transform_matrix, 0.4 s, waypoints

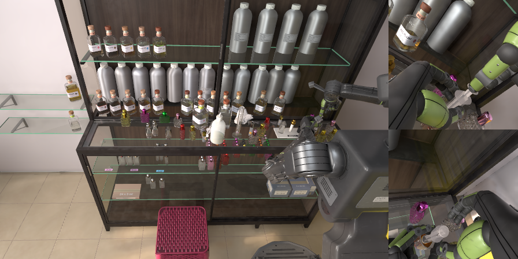R 593 -150 157, 1 0 -100, 70 -71 0, 40, tips 15 19 124, 24 75 125, 7 74 126, -10 40 66, -21 39 59. L 595 -143 93, 36 -90 -24, -93 -37 0, 15, tips 15 -31 124, 23 -60 126, 5 -60 125, -10 -43 56, -22 -41 51. Base. Camera -468 614 913, 77 -5 -64, -4 -100 3
right matrix: 0.714 0.700 0.007 0.593 0.700 -0.714 0.002 -0.150 0.006 0.004 -1.000 0.157; gripper: 0.040; thumb: 0.015 0.019 0.124; index: 0.024 0.075 0.125; middle: 0.007 0.074 0.126; ring: -0.010 0.040 0.066; little: -0.021 0.039 0.059
left matrix: 0.089 -0.928 0.361 0.595 -0.226 -0.372 -0.900 -0.143 0.970 -0.001 -0.243 0.093; gripper: 0.015; thumb: 0.015 -0.031 0.124; index: 0.023 -0.060 0.126; middle: 0.005 -0.060 0.125; ring: -0.010 -0.043 0.056; little: -0.022 -0.041 0.051
base: 0.000 0.000 0.000

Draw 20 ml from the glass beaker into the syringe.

right matrix: 0.714 0.700 0.007 0.593 0.700 -0.714 0.002 -0.149 0.006 0.004 -1.000 0.152; gripper: 0.031; thumb: 0.015 0.023 0.124; index: 0.024 0.072 0.125; middle: 0.007 0.070 0.126
left matrix: 0.089 -0.928 0.361 0.595 -0.225 -0.372 -0.900 -0.143 0.970 -0.001 -0.243 0.093; gripper: 0.000; thumb: 0.018 -0.054 0.116; index: 0.021 -0.047 0.121; middle: 0.005 -0.051 0.121; little: -0.021 -0.041 0.051
